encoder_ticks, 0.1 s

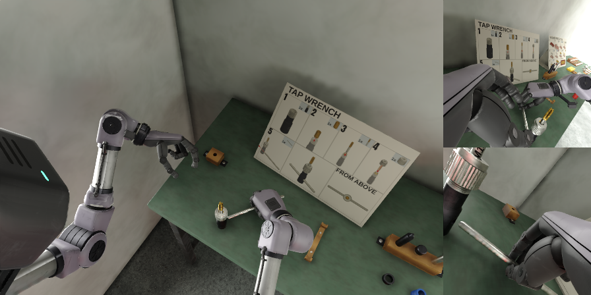R joints 10 11 99 48 -65 -43, 555 -214 32, 26 22 -94, 69 64 34, 5, tips 16 35 124, 21 55 125, 5 54 125, -12 43 56, -28 40 51. L joints 34 -9 93 57 -105 11, 527 -1 222, -53 -62 -58, -76 65 0, 44, tips 15 -17 124, 23 -76 125, 5 -76 125, -11 -40 66, -27 -38 59. Torso joints 509. Base. Camera 149 -241 1011, 51 17 -84, 30 -95 -2
2159,2173,3179,2596,1314,1553,5,16,35,124,21,55,125,5,54,125,-12,43,56,-28,40,51,2440,1949,3103,2700,852,2173,44,15,-17,124,23,-76,125,5,-76,125,-11,-40,66,-27,-38,59,509,0,0,2048

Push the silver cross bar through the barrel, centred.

2127,2166,3213,2552,1341,1586,0,17,50,119,20,48,122,5,47,122,-12,43,56,-27,39,51,2441,1949,3101,2700,853,2172,44,15,-17,124,23,-77,125,5,-76,125,-11,-40,66,-27,-38,59,509,0,0,2048
